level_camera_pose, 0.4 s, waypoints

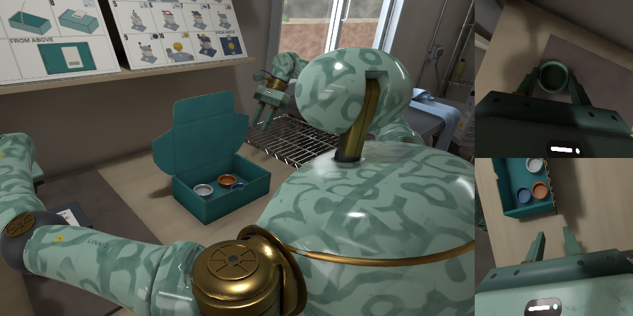R 91 365 921, -36 88 -32, -67 0 75, 36. L -546 488 626, -39 86 31, 62 0 78, 58. Base. Camera 521, 2 47 88, 100 -5 0
R523591480464588468433500575036 L363622407461586531562500578058 B500500500

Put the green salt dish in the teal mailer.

L370615405461586531562500578048
